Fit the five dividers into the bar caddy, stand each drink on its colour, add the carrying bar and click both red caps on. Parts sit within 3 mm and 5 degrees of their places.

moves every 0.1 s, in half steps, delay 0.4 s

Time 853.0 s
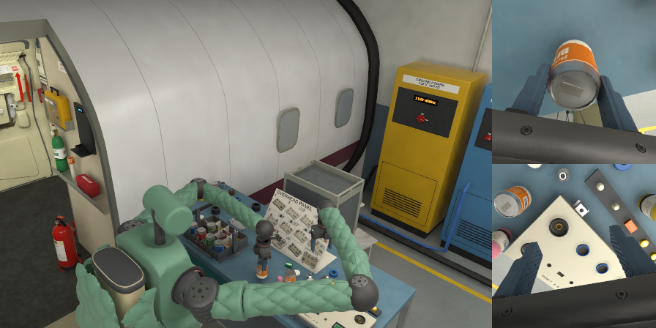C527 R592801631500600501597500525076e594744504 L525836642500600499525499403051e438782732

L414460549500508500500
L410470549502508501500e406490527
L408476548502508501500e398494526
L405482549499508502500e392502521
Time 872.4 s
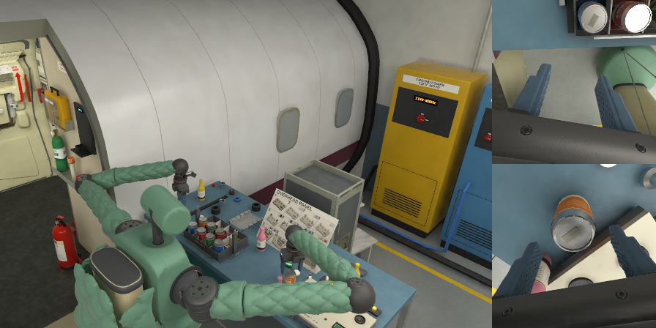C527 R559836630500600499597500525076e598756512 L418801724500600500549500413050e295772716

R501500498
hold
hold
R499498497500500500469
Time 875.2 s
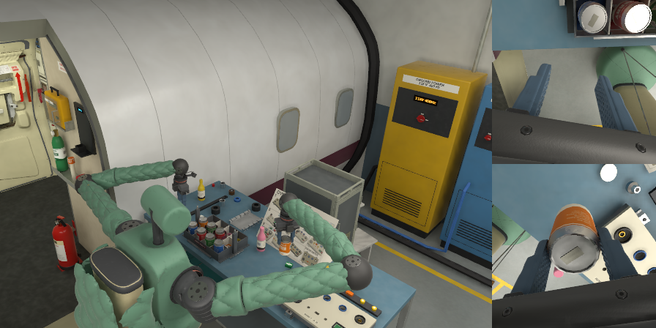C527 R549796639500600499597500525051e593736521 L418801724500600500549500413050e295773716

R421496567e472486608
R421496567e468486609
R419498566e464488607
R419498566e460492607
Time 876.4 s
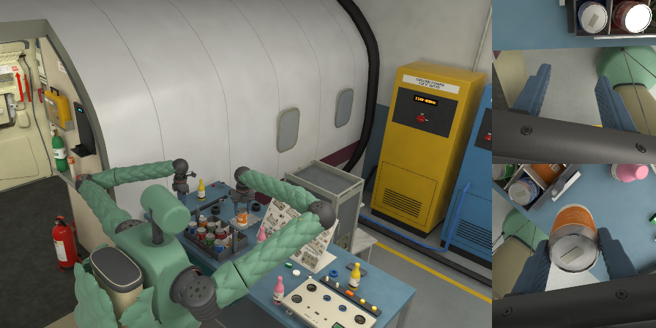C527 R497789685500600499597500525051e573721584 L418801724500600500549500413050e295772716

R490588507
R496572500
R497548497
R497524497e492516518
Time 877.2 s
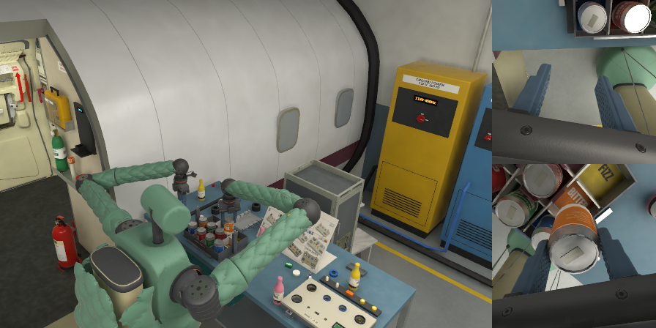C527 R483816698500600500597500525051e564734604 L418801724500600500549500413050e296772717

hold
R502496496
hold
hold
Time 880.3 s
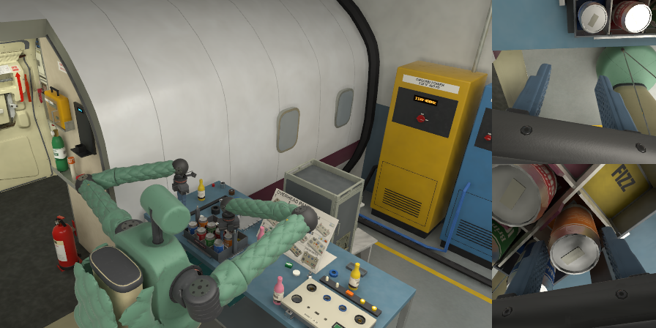C527 R482842698501600500597499526060e564746610 L418801724500600500549500413050e295772717

R505422489502510501500e499466488
R513406482502516501500e505454476
R530408468500520500500e516456459
R550422453500524500490e528464443
R566448442499524502500e537476433
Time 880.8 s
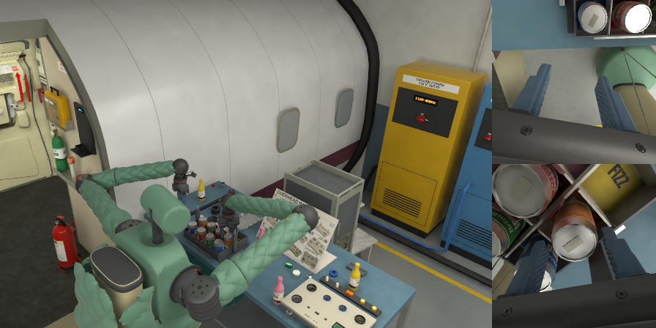C527 R482834698501600500597499524060e564744609 L418801724500600500549500413050e295772717

R578464439499524502500
R586478438500524500500
R584488437498524499500e539500425
R580494435498524499500e534498425
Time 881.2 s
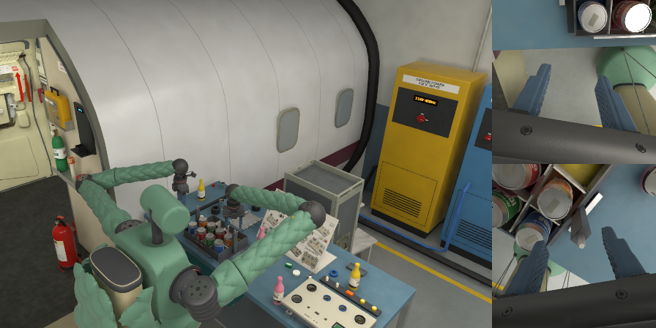C527 R491817690500600501600499508054e569732597 L418801724500600500549500413050e296772717

R580496431500524500500e536504417
R573498426500524500500e534508416
R572498419500526500500e533508409
R560496411500524500500e526506409
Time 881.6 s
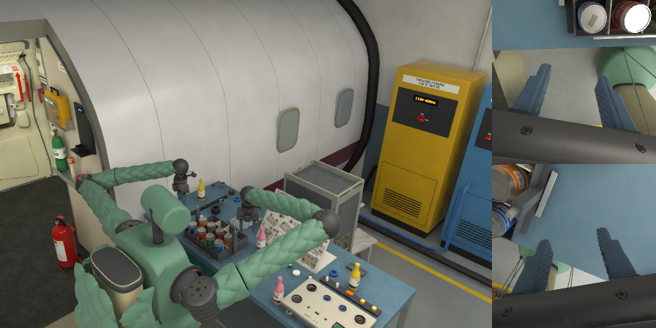C527 R509813677500600500599500489050e579729578 L418801724500600500549500413050e295772717

R550498404498524499500e523508407
R540498402498524499500e518508407
R530496400500524500500e513506405
R521498395500524500500
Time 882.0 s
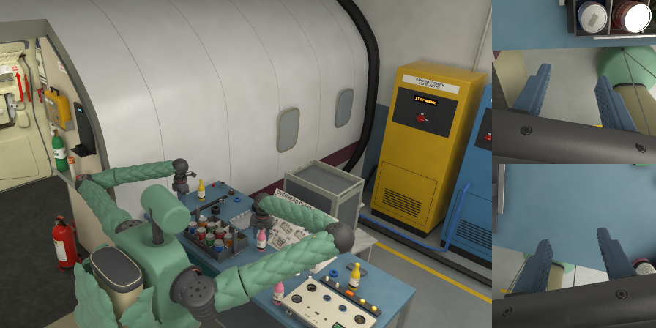C527 R525813661500600501596500471050e587729556 L418801724500600500549500413050e295772716

R518498394500524500500
R515498395498524499500
R513498394498524499500e498516398
R514498397499524502500e491516395
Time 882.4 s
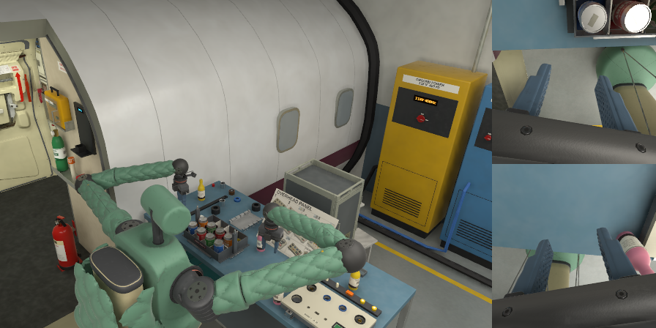C527 R534813639500600501588500453050e591730533 L418801724500600500549500413050e295772716

R516498406499522502500
R516498426498516499500
R514498449498512499500
R510498474
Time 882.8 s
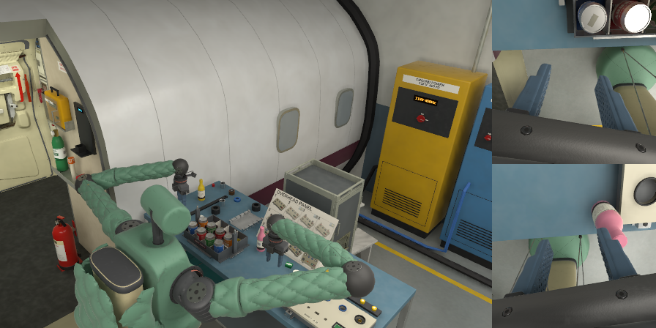C527 R537813616500600501578500438050e592733508 L418801724500600500549500413050e295772716

hold
hold
hold
R504512500
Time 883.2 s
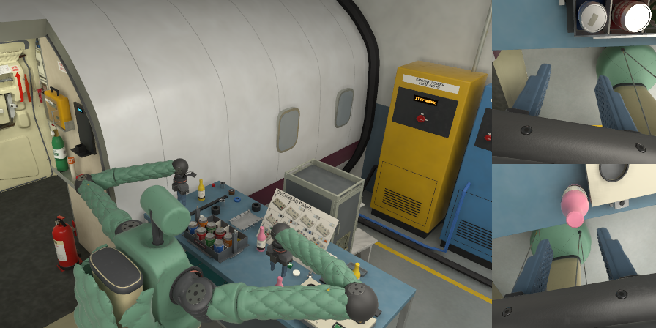C527 R541813602500600500571500429050e590739488 L418801724500600500549500413050e295772716

R509526504
R510540507
R510546507e510514522
R506540505e509510519
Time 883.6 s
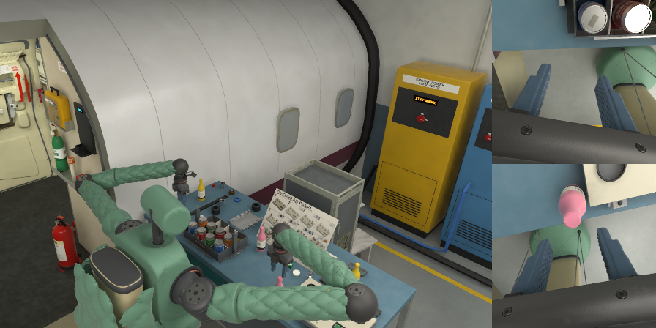C527 R541813602500600500571500429050e589739487 L418801724500600500549500413050e295773716

R503528499
R499518497
R497508497
hold
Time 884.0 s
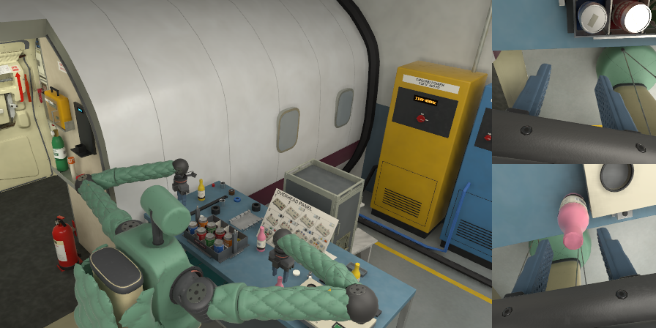C527 R543823604500600500571500429050e591742490 L418801724500600500549500413050e295773716

hold
R501498498500500500460
R502498496500500500460
R502498496502500501460
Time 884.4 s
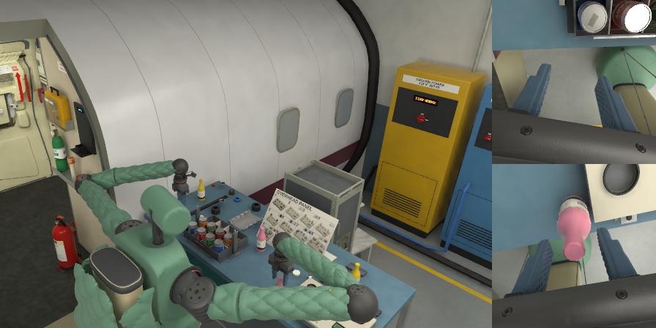C527 R543826604500600500571500429050e592744491 L418801724500600500549500413050e295772716

R499498497502500501460
R499498497500500500500
hold
hold
hold
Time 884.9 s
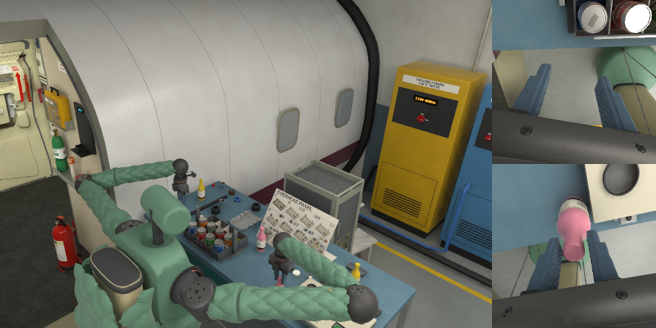C527 R543826604500600500571500429018e592744491 L418801724500600500549500413050e295772716

R500476496
R499450497
R496422505e492466503
R493404515e492454514
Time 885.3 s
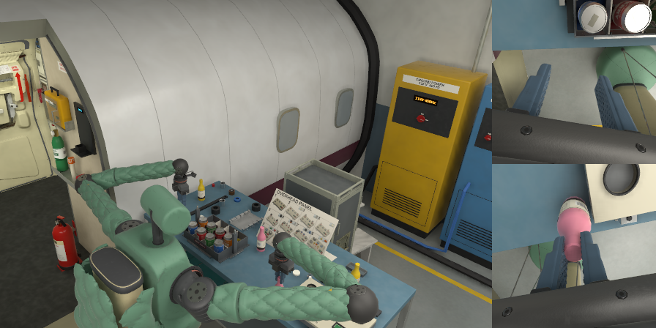C527 R543826604500600500571500429016e592744491 L418801724500600500549500413050e295772716

R489408539e495448544
R484426563e498444576
R484446583
R486460593
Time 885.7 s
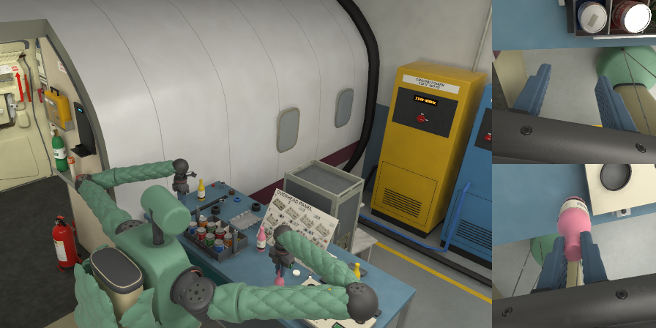C527 R543814605500600500571500429016e590740490 L418801724500600500549500413050e295772716

R487470595
R488476598e495470612
R488480598e491474612
R486484597e490482610
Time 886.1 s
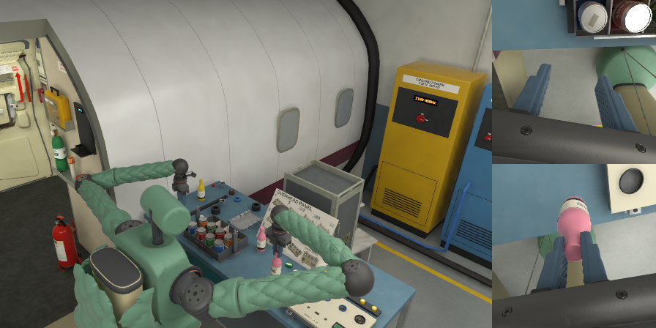C527 R539800621500600500571500429016e589728503 L418801724500600500549500413050e295772716

R483488595e488490609
R478490596e482492611
R472494595e478494611
R466494594e473496611
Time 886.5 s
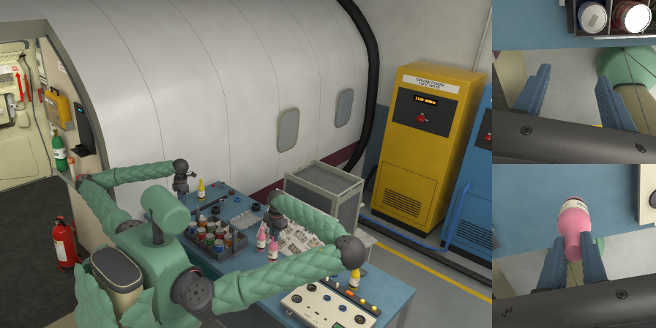C527 R537795643500600500571500429016e588721526 L418801724500600500549500413050e295772716

R459494589e470498609
R452496586e467502606
R446498581e463504606
R437498579e456504605
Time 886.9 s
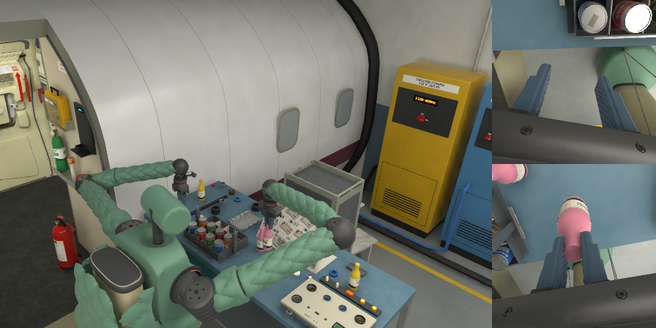C527 R531794665500600500571500429016e584718549 L418801724500600500549500413050e295772716

R434496573e454504600
R428498571e450508600
R427500568e448510595
R424502566e443512595
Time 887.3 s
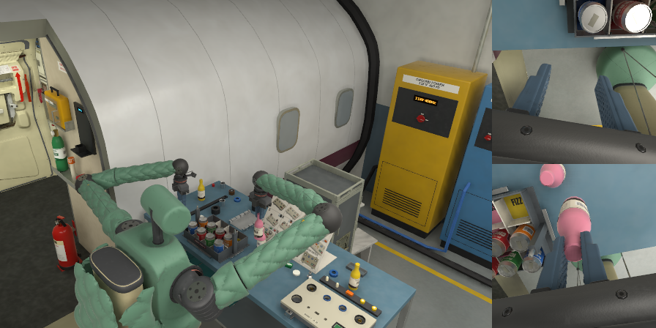C527 R520794685500600500571500429016e577717571 L418801724500600500549500413050e295772716

R424500566e440512593
R425502567e439518591
R430508567e438524588
R440512563e438526582
